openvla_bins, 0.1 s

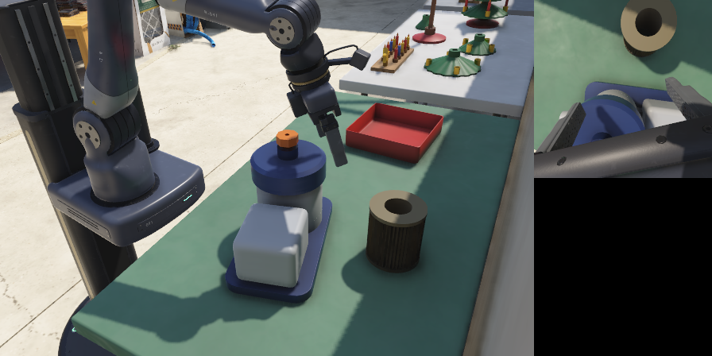R 113 -61 788, 34 78 52, 14 51 -85, 105. Camera 605, -6 -83 -55

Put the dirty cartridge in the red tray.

140 137 125 130 141 123 255
